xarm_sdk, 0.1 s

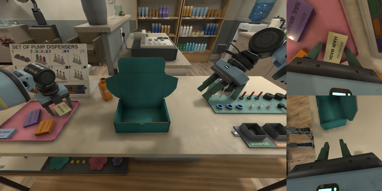R 577 -233 970, -1 58 -82, 100 2 0, 34. L 634 420 820, 12 13 -98, 78 -63 1, 75. Base. Camera 229 0 1226, 78 0 -62, 0 -100 0
right.set_servo_cartesian([577.4, -232.7, 969.9, -179.8, -35.4, 90.8])
right.set_gripper_position(265)
left.set_servo_cartesian([634.5, 419.7, 820.1, 179.4, -10.3, 51.1])
left.set_gripper_position(578)
base.move(0.0, 0.0, 0.0)

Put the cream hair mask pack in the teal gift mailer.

right.set_servo_cartesian([577.5, -233.0, 970.0, -179.8, -35.4, 90.8])
right.set_gripper_position(260)
left.set_servo_cartesian([634.4, 419.7, 820.2, 179.4, -10.3, 51.1])
left.set_gripper_position(547)
